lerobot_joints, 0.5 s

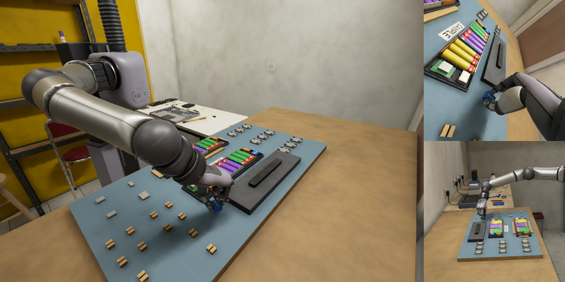R joints 95 52 69 56 -44 -56 -63, 600 -301 47, 0 0 -100, 62 78 0, 5, tips 13 28 104, 13 53 105, 6 38 53, -8 35 48. Torso joints 755. Base. Camera 745 -580 350, -42 80 -44, 89 45 -4
{"j1.pos": 94.7, "j2.pos": 52.5, "j3.pos": 68.8, "j4.pos": 56.4, "j5.pos": -44.5, "j6.pos": -56.1, "j7.pos": -63.4, "grip.pos": 6, "thumb_x.pos": 12.6, "thumb_y.pos": 27.9, "thumb_z.pos": 104.3, "index_x.pos": 12.8, "index_y.pos": 53.5, "index_z.pos": 105.3, "middle_x.pos": 5.6, "middle_y.pos": 37.8, "middle_z.pos": 53.1, "ring_x.pos": -7.9, "ring_y.pos": 34.6, "ring_z.pos": 47.6, "t1.pos": 755.3, "forward.pos": 0.0, "left.pos": 0.0, "turn_left.pos": 0.0}

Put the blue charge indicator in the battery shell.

{"j1.pos": 120.6, "j2.pos": 55.2, "j3.pos": 44.8, "j4.pos": 97.2, "j5.pos": -78.5, "j6.pos": -32.9, "j7.pos": 5.8, "grip.pos": 0, "thumb_x.pos": 13.4, "thumb_y.pos": 38.8, "thumb_z.pos": 100.6, "index_x.pos": 14.5, "index_y.pos": 42.1, "index_z.pos": 102.0, "middle_x.pos": 5.6, "middle_y.pos": 37.9, "middle_z.pos": 53.0, "ring_x.pos": -8.9, "ring_y.pos": 35.6, "ring_z.pos": 46.6, "t1.pos": 755.4, "forward.pos": 0.0, "left.pos": 0.0, "turn_left.pos": 0.0}
